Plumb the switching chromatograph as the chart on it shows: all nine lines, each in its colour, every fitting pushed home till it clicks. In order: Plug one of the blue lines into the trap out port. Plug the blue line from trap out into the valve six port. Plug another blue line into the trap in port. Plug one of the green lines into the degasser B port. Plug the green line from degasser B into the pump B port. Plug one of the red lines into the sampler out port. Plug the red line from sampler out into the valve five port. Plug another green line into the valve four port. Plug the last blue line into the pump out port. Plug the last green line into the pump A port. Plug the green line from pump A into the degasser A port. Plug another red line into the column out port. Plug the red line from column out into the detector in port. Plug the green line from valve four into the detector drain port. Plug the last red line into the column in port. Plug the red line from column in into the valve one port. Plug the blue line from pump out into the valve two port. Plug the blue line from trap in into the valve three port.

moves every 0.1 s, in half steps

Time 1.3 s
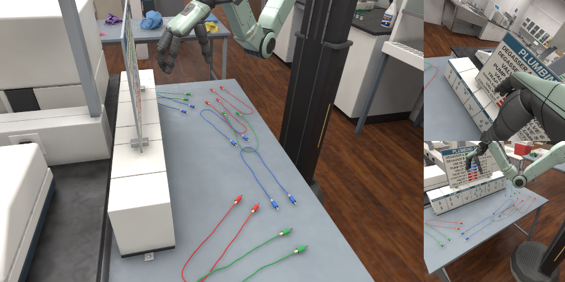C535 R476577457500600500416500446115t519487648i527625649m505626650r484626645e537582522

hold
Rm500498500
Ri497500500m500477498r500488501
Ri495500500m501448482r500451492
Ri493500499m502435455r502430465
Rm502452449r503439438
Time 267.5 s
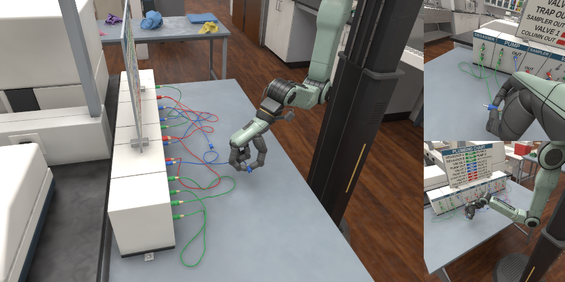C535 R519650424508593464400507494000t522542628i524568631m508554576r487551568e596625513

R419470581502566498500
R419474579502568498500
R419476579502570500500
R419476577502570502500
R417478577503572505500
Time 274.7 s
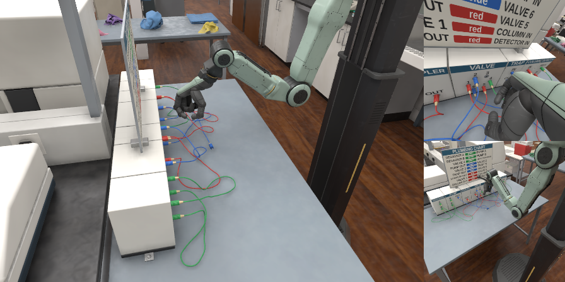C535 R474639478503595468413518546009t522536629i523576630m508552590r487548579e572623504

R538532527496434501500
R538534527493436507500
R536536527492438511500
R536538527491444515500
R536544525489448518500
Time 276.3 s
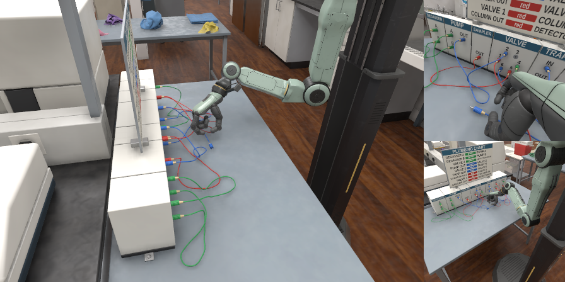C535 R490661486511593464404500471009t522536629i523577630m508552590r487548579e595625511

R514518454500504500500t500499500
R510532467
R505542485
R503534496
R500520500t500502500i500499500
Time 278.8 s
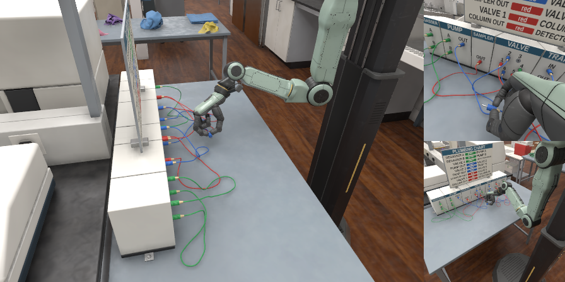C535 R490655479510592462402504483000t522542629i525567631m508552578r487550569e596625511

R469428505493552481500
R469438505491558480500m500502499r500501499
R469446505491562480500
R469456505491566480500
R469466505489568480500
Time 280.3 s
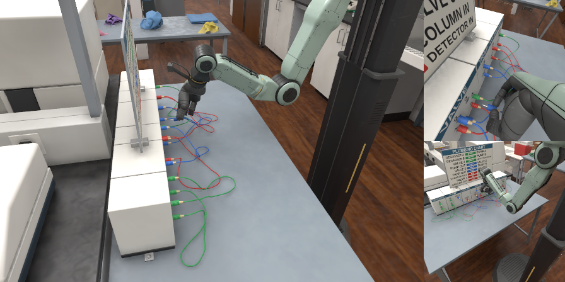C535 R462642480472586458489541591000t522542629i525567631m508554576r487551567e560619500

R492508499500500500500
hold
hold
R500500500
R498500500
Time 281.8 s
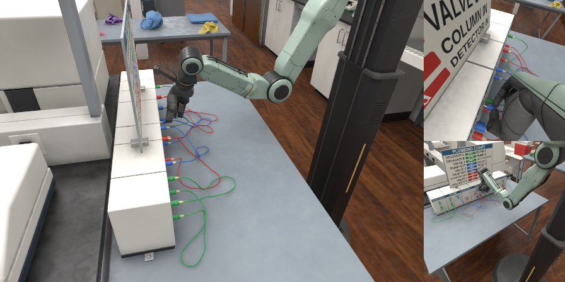C535 R453643478473587458488540591000t522542629i525567631m508554576r487551567e552615498

hold
hold
R498500500500496500500t502512494i503488493
R496500499500492500500t503519490i504482489m500500501r500500501
R492498497t503522487i504479486
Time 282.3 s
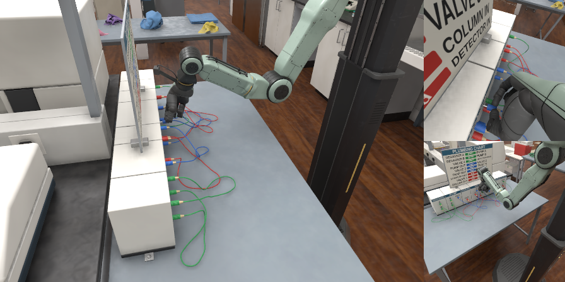C535 R452643478474587457486540590000t522542628i527567631m508554576r487551567e552615498

R487498494t503523487i502478485m500500499
R483500493t504523487m500500499r500500499
R479500492
R477498492i505477484
R475498493
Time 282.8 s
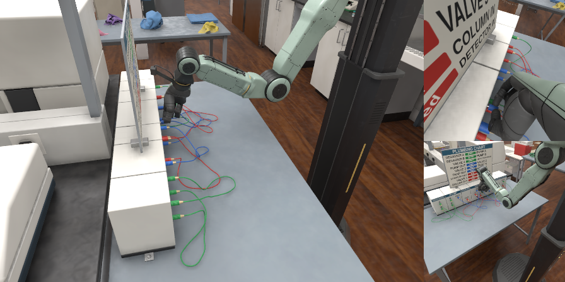C535 R450643477475587457486540590000t518544628i525567632m508554576r487551567e549614497

hold
hold
Rt506517491i504482489
Rt502506498i501493497
Rt500499500i500500501
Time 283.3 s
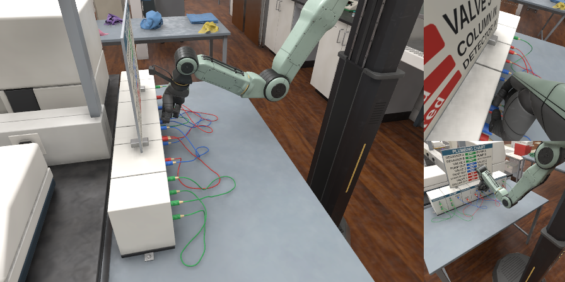C535 R449643477474587457486540590000t518544628i524567632m508554576r487551567e548613497

Ri500501500
R495502495t500499500
Rt500499500i500501500
Rt500496500i499503500
Rt502493500i499508499m500499504r500499504
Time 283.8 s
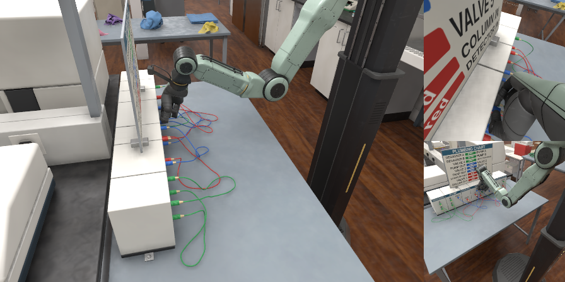C535 R448642477474586457485540590001t517541628i524569632m508554576r487551567e548613497

Rt503495501m500499507r500497507
Rt504498501i500507499m500500507r500498509
Rt503501500i500503499m500500507r500499507
R502500502m500500506r500500505
R506500503t502503499i500498499m500499505
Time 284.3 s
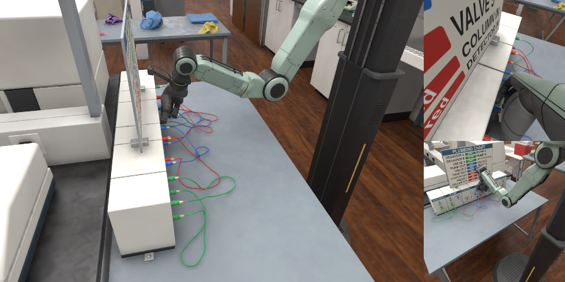C535 R448642477474586457485540590008t522538628i524578630m508553587r487549578e548613497

R508498503t501506498i500494498m500499500r500500499
R511494504t501509497i501491497m500500496r500500496
R517480509t500498501i500501501m500500502r500500502
R526468515t500492502i499506502m500500503
R543456512502496502500t499487503i498510503m500500503
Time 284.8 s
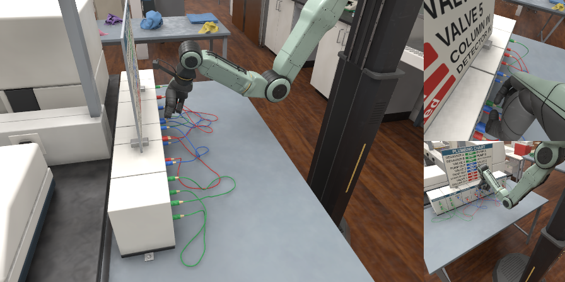C535 R453637479474586457485540590008t522538628i524577630m508552589r487549580e550614498

R560450503503494507500t500487503i499510501m500500501r500500501
R581456480506488511500t500488502i499510500
R598468461511482516500t500491500i499509500
R608478452513476521500t499495498
R611484449513472521500
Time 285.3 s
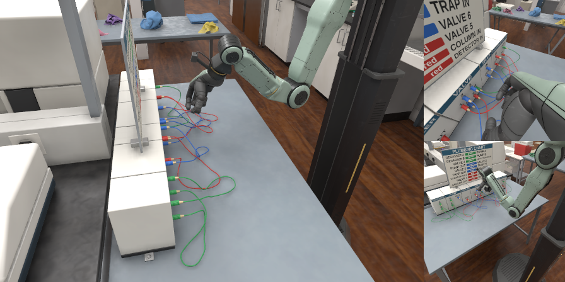C535 R475628473468586460468530590028t522523630i522589631m508552589r487549580e569621499

R613488449513470517500t500499499
R611490447514468515500
R605494448514466513500
R598498450514464511500
R594500454515462509500
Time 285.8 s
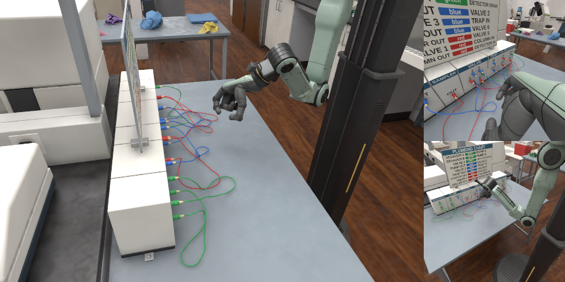C535 R506625458468587463437510577029t522523629i522590631m508552589r487549580e592625508

R591502455515462509500
R578502461511468508500
R556502473507476505500
R529504485504486501500
R512504492
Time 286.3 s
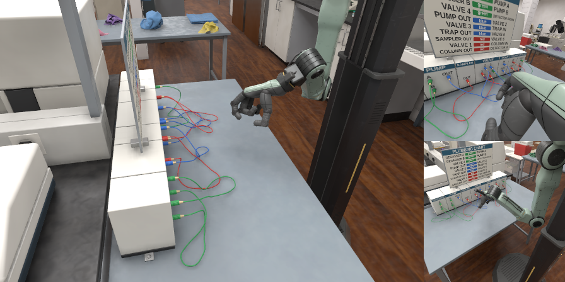C535 R522626451471588464422500562029t522523629i522590631m508552589r487549580e599625518

hold
R500500500500498500500
hold
hold
hold
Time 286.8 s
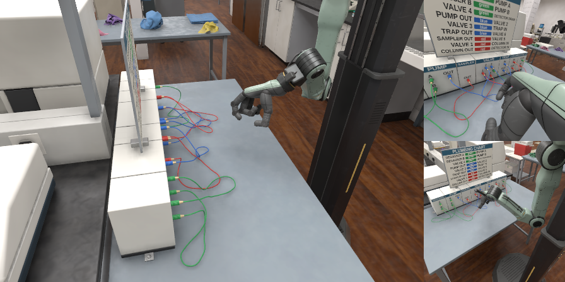C535 R522626451471588463421500562029t522523629i522590631m508552589r487549580e599625519

hold
hold
hold
hold
hold
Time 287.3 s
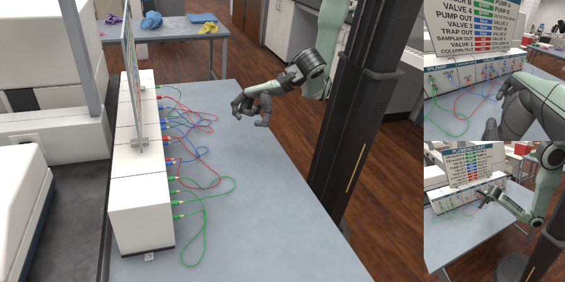C535 R522626451471588463421500562029t522523629i522590631m508552589r487549580e599625519

done
